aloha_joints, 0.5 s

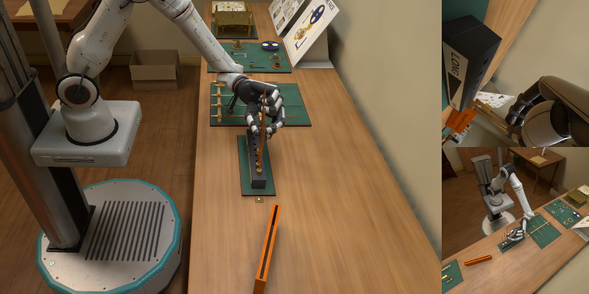R joints -16 31 115 -130 101 24, 608 -142 150, -17 -99 1, 99 -17 -1, 0, tips 22 57 176, 34 78 178, 9 77 178, -14 60 79, -31 60 72. Torso joints 430. Base. Camera 497 -870 743, 0 74 -67, 100 1 1
[-0.283, 0.539, 2.006, -2.272, 1.761, 0.423, 0.00, 0.022, 0.057, 0.176, 0.034, 0.078, 0.178, 0.009, 0.077, 0.178, -0.014, 0.060, 0.079, -0.031, 0.060, 0.072, 0.430, 0.000, 0.000, 0.000]

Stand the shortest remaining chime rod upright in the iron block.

[-0.284, 0.544, 2.006, -2.257, 1.747, 0.419, 0.00, 0.023, 0.071, 0.171, 0.032, 0.071, 0.175, 0.008, 0.070, 0.175, -0.014, 0.060, 0.079, -0.031, 0.060, 0.072, 0.430, 0.000, 0.000, 0.000]
